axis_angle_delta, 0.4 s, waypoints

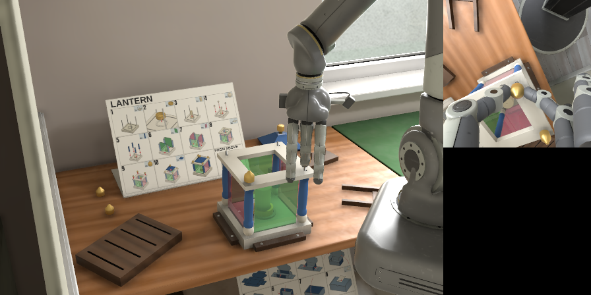R 362 -171 218, -1 -2 -100, -31 95 -2, 19, tips 0 -22 175, 30 103 174, 0 20 177, -30 95 176. Base. Camera 22 922 793, 41 -80 -44, -89 -45 -1

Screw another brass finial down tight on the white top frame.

position: -0.1 0.0 -1.0; rotation: -0.97 -0.25 -0.01 0.6; gripper: 0.3; thumb: 0.0 0.9 -0.3; index: 0.0 0.5 -0.3; middle: 0.0 -1.4 -0.5; ring: 0.0 0.0 0.0
base: 0.0 0.0 0.0
